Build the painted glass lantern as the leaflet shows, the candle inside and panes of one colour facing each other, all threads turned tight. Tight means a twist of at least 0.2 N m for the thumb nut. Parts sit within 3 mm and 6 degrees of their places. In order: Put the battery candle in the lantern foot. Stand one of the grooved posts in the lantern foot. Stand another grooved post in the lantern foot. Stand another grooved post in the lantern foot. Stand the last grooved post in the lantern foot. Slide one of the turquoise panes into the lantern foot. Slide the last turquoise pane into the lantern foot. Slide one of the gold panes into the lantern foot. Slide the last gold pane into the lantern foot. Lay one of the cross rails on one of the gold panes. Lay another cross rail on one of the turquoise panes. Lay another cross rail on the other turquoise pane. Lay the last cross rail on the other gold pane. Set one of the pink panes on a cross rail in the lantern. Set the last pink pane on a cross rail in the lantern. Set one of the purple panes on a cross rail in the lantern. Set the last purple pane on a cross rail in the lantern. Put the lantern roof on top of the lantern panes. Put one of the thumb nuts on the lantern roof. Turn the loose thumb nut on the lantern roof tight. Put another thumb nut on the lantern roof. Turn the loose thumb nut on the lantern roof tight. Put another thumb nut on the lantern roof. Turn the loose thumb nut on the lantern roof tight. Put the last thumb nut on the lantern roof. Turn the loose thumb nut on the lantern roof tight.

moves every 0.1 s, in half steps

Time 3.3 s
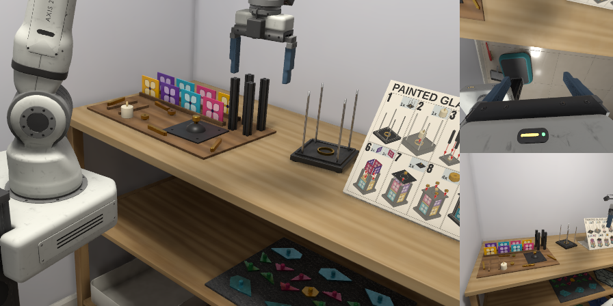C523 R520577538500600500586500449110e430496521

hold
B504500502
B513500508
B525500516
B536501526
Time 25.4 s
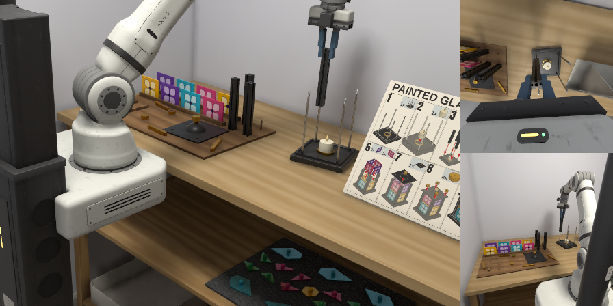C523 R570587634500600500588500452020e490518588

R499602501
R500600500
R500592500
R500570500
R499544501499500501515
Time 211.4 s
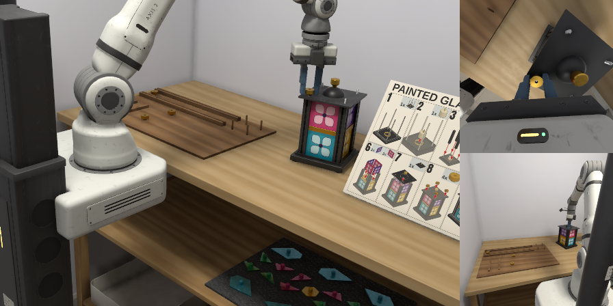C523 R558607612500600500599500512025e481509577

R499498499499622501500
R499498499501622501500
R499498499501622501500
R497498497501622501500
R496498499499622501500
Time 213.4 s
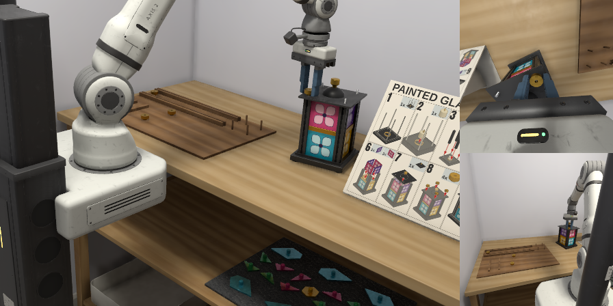C523 R558607612500600500436500577033e481509577

hold
hold
hold
hold
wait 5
R501500499500452500500
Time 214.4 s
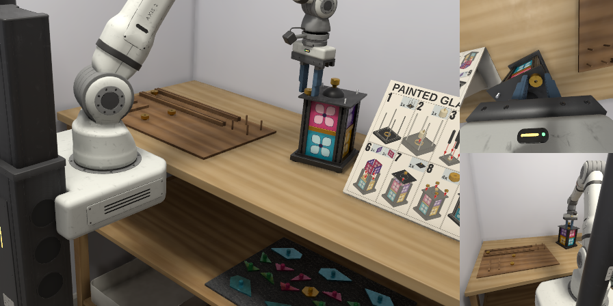C523 R558607612500600500435500576033e481509577

R500500497500406500500
R499500499500380500500
R500500500500380500500
R500500500500378500500
R500500500500378500500
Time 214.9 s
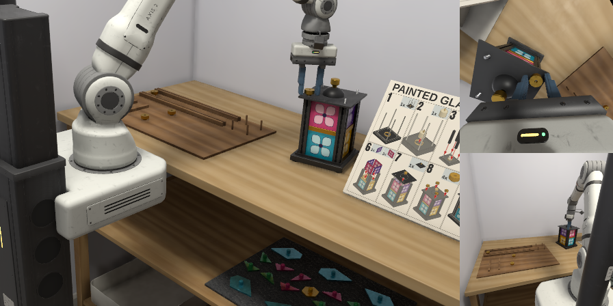C523 R558608612500600500401500484033e481509577

R500500500500378500500
R500500500500378500500
R500500500500378500500
R500500500500378500500
R500498500500378500500
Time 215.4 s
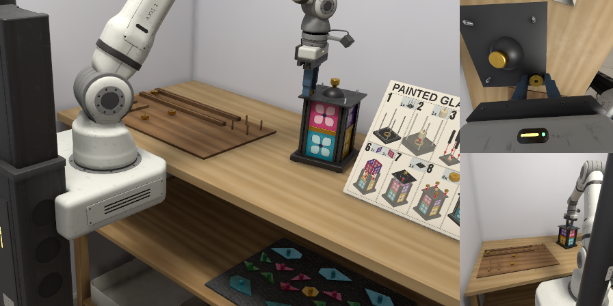C523 R558608612500600500466500406033e481509577

R500498500500378500500
R500500500500378500500
R499500499500380500500
R499500499500380500500
R500498500500378500500
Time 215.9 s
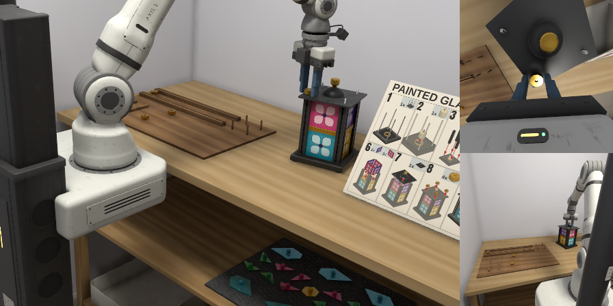C523 R558607612500600500565500424033e481509577

R500500500500378500500
R500500500500378500500
R500500500500378500500
R500498500500378500500
R500500500501378499500
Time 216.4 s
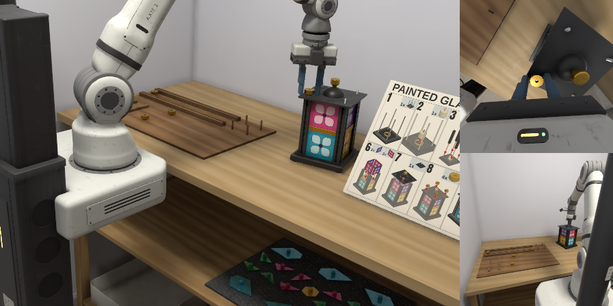C523 R558607612499600500598501519033e481509577

R500500500501378499500
R500500500500378500500
R500500500499378499500
R500500500500378500500
R499498499501386499467
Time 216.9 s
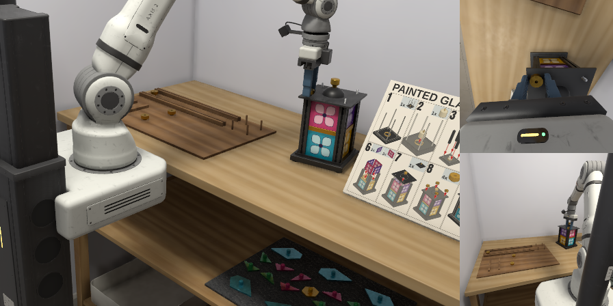C523 R558607612499600500531500595033e481509577

R499498499501426499500
R500500500500470500500
hold
R500500500500500500500
hold
hold
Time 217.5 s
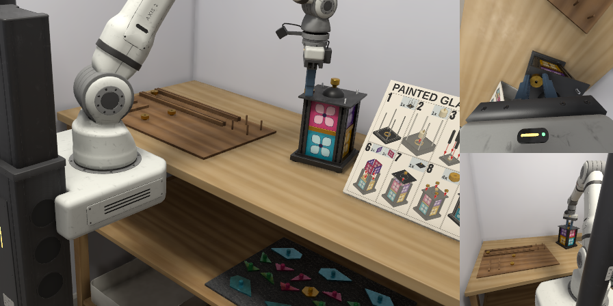C523 R558607612500600500509500600024e481509577

R500500500500548500500
R500500500500594500500
R500500500500620500500
R500500500500622500500
R500500497500622500500
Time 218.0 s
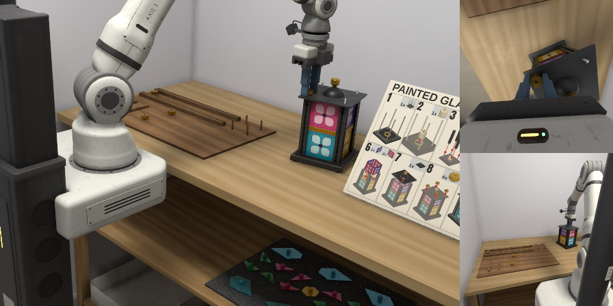C523 R558607612500600500580500560024e481509577

R500500497500622500500
R500500497500622500500
R499500499500622500500
R497500497500622500500
R497500497501622501500
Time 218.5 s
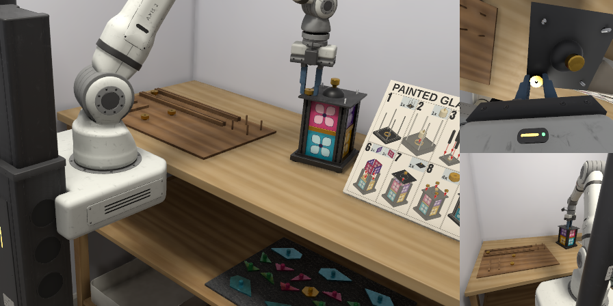C523 R558607612500600500595500470024e481509577

R497500497501622501500
R497500497501622501500
R497500497500622503500
R496500499500622503500
R496500499501622501500
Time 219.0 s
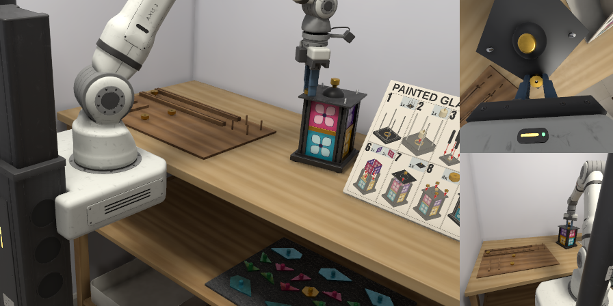C523 R558607612501600500521500402024e481509577

R496500499501622501500
R496500499501622501500
R496500499501622501500
R496500502501622501500
R496500502501622501500
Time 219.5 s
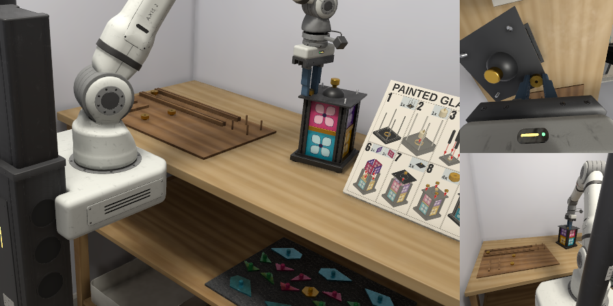C523 R558608612500600499418500442024e481509577

R496500502501620501500
R496500502501620501500
R499500501501622501500
R499500501501622501500
R499500501500622500500
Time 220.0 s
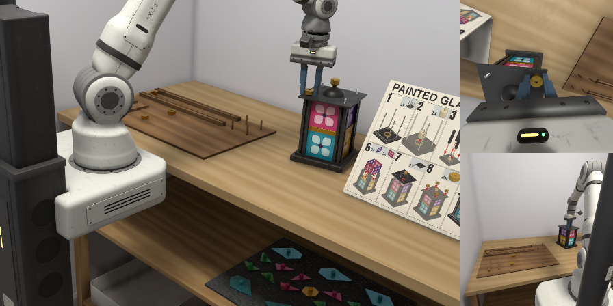C523 R558608612500600499409500542024e481509577

R499500501500614500510
R499500501500576500509
hold
R500500500500506500500
hold
hold
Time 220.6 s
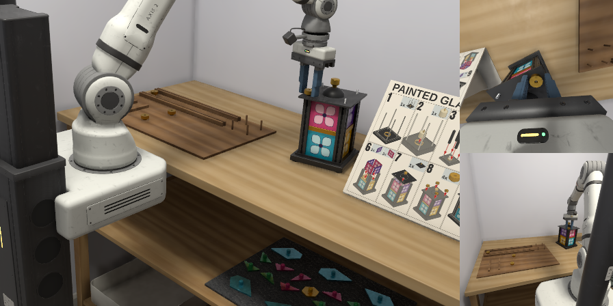C523 R558608612500600500436500577033e481509577

hold
hold
R500500500501452499500
R500500500501406499500
R499498499500380500500
R500498500500378500500
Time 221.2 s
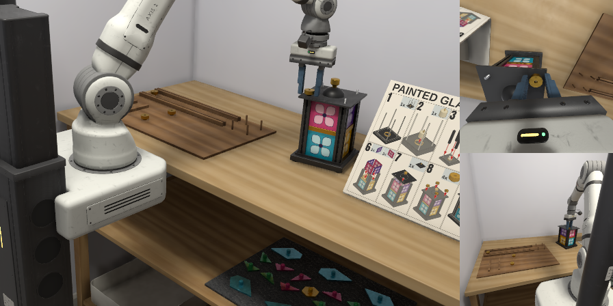C523 R558608612500600500403500526033e481509577

R500500500500378500500
R500500500500378500500
R499500499500378500500
R500500500500378500500
R500500500500378500500
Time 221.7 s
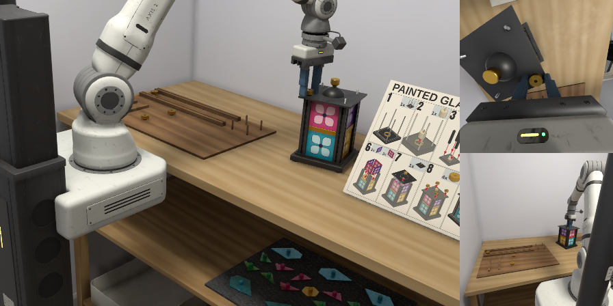C523 R558608612500600500430500428033e481509577

R500500500500378500500
R500500500500380500500
R500500500500380500500
R500498500500378500500
R500498500500378500500
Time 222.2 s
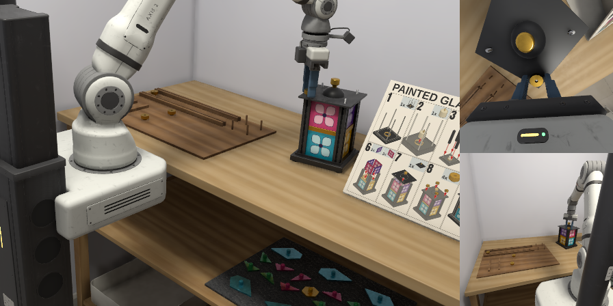C523 R558608612500600500528500404033e481509577

R500500500500378500500
R500500500500378500500
R500500500500378500500
R499498499501378499500
R499500499501378499500
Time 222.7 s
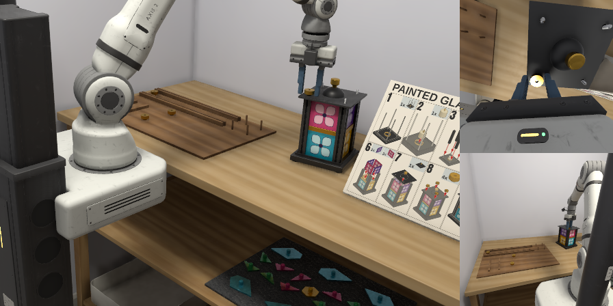C523 R558608612500600500594500467033e481509577

R500500500500378500500
R500500500499378499500
R500500500500378500500
R499498499500380500500
R500500500500380500500
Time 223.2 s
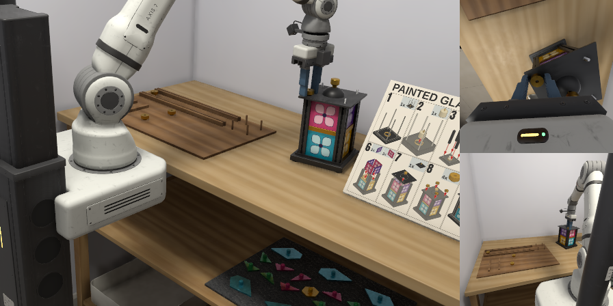C523 R558608612500600500575500566033e481509577

R500500500501378499500
R500500500501386499467
R501498499500426500500
R500500500500468500500
hold
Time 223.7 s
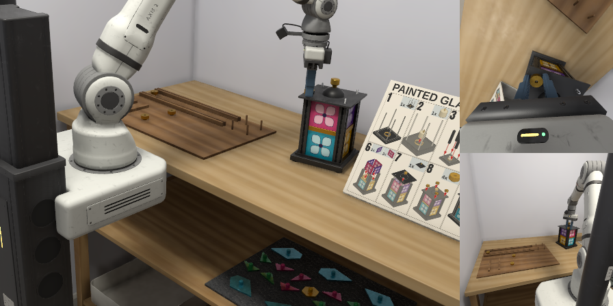C523 R558608612500600500509500600026e481509577

hold
hold
R500500500500548500500
R500500500500594500500
R500500500500620500500
R499500499500622500500
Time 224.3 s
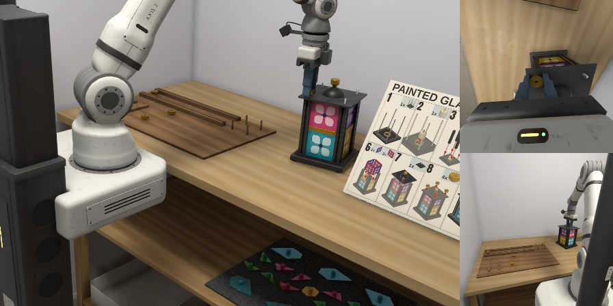C523 R558608612500600500557500582025e481509577

R499500499500622500500
R499500499500622500500
R499500499500622500500
R499500499501622501500
R499500499501622501500
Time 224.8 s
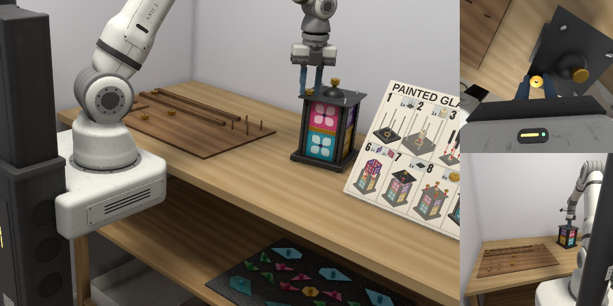C523 R558608612500600500600500501025e481509577

R499500499500622503500
R497500497500622503500
R497500497500622503500
R497500497500622500500
R496500499499622501500
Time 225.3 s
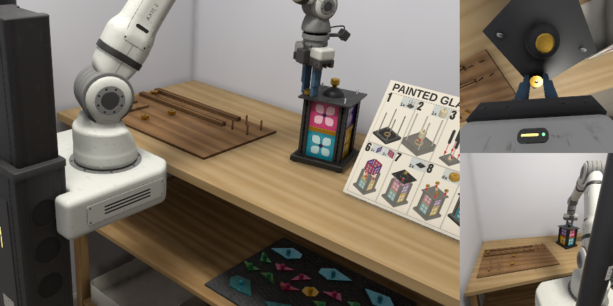C523 R558608612501600500541500409025e481509577

R496500499500622503500
R496500499501622501500
R497500500500622500500
R497500500500622500500
R497500500501622501500
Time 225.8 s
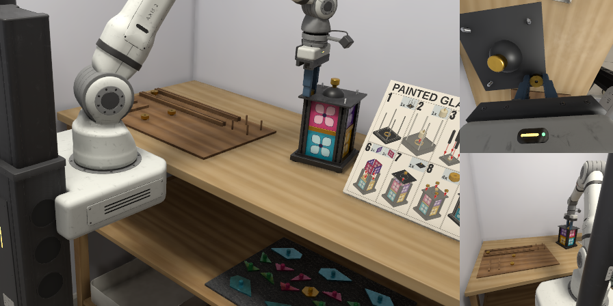C523 R558608612501600500440500420025e481509577

R497500500501622501500
R497500500501622501500
R497500500500620500500
R497500500500622500500
R497500500501622501500
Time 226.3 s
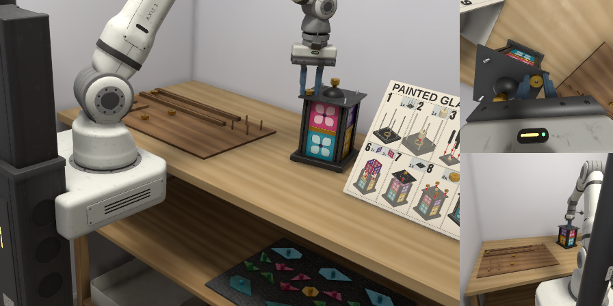C523 R558608612500600500401500512025e481509577

R499500501501622501500
R499500501501614501510
R499500501499574501508
R500500500499532501500
R500500500500506500500
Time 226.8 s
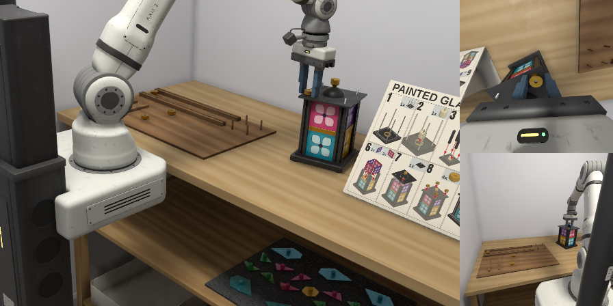C523 R558608612500600499436500577033e481509577

hold
hold
hold
R500500500500452500500
R500498500500406500500
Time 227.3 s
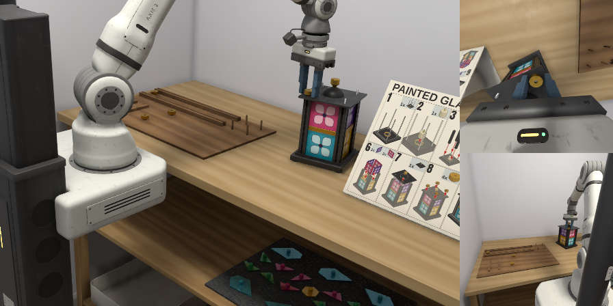C523 R558608612500600500429500570033e481509577

R500498500500380500500
R500500500500378500500
R499500499500378500500
R499500499500378500500
R500500500500378500500
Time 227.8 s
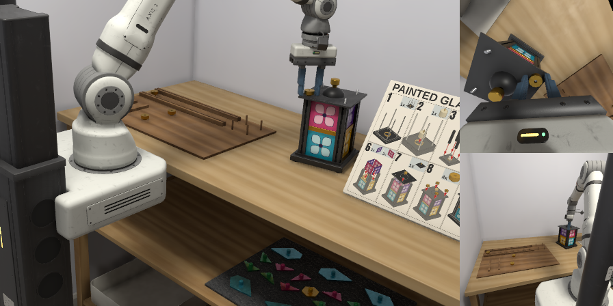C523 R558608612500600500404500473033e481509577

R500500500500378500500
R500500500500378500500
R500498500500380500500
R500498500500380500500
R500500500500378500500
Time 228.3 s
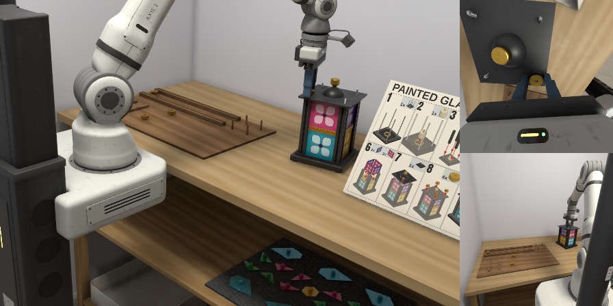C523 R558608612500600500475500403033e481509577

R500500500500378500500
R500500500500378500500
R500500500500378500500
R499500499500378500500
R499500499500378500500
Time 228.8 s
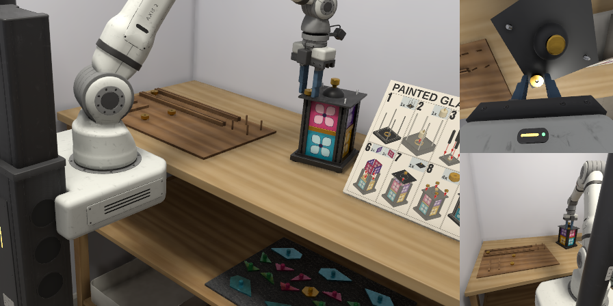C523 R558608612500600500573500431033e481509577

R501500499500378500500
R500500500500378500500
R500500500500378500500
R500498500501378499500
R500498500501380499500
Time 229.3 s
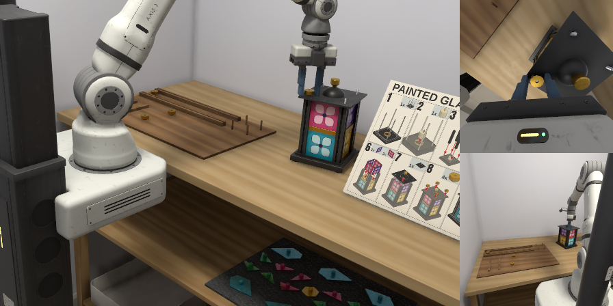C523 R558608612500600500595500530033e481509577

R500500500500380500500
R500500500500378500500
R500500500500378500500
R500498500501386499467
R500498500501426499500
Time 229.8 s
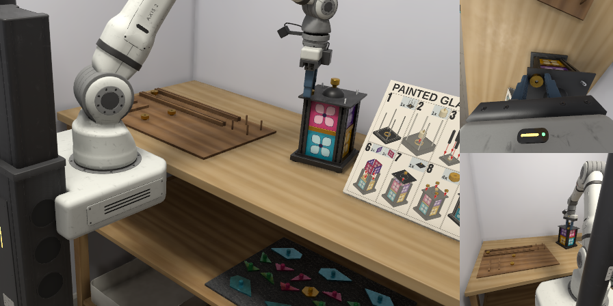C523 R558608612500600500523500597031e481509577

R500500500500468500500
hold
hold
hold
R500500500500548500500
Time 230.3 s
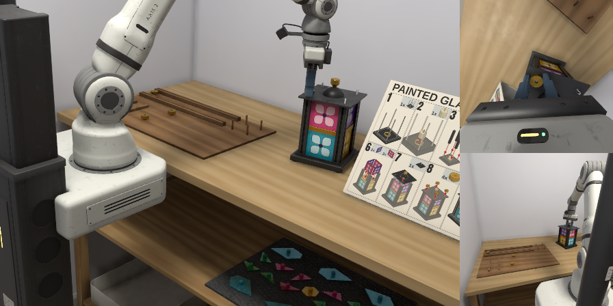C523 R558608612500600500509500600026e481509577

R500500500500596500500
R500500500500622500500
R500500500500624500500
R499500499500624500500
R500500497500624500500
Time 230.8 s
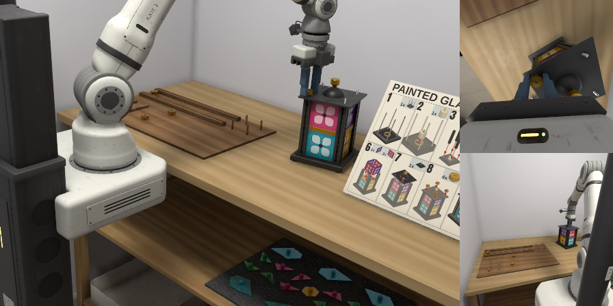C523 R558608612500600500586500550026e481509577

R499500499500624500500
R499500499499624501500
R499500499499622501500
R497500497500622500500
R497500497501624501500
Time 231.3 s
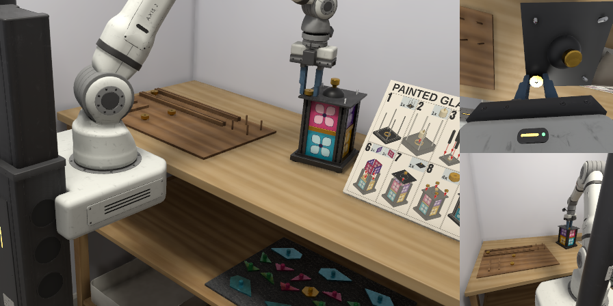C523 R558608612501600500586499449026e481509577

R497500497501624501500
R497500497500624503500
R496500499500624503500
R496500499500624503500
R496500499501624501500
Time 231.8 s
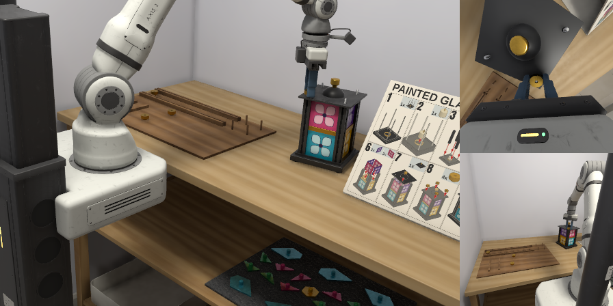C523 R558608612500600500496500400026e481509577

R496500499501624501500
R497500500501624501500
R497500500501624501500
R497500500501624501500
R497500500500624500500
